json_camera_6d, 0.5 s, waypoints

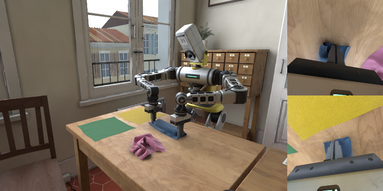R 66 173 1193, 1 97 24, 84 -14 53, 3. L 202 219 997, 1 97 24, -84 14 -53, 3. Base. Camera 1210, -1 -97 -24
{"right": {"position": [0.066, 0.173, 1.193], "rotation": [-0.546, -0.192, 0.815, 0.837, -0.142, 0.528], "gripper": 0.003}, "left": {"position": [0.202, 0.219, 0.997], "rotation": [0.546, 0.196, -0.814, -0.838, 0.138, -0.528], "gripper": 0.003}, "base": [0.000, 0.000, 0.000]}

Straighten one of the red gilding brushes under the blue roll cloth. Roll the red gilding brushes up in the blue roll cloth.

{"right": {"position": [0.068, 0.162, 1.192], "rotation": [-0.539, -0.201, 0.818, 0.842, -0.140, 0.521], "gripper": 0.004}, "left": {"position": [0.204, 0.207, 0.996], "rotation": [0.546, 0.195, -0.815, -0.838, 0.139, -0.528], "gripper": 0.000}, "base": [0.000, 0.000, 0.000]}
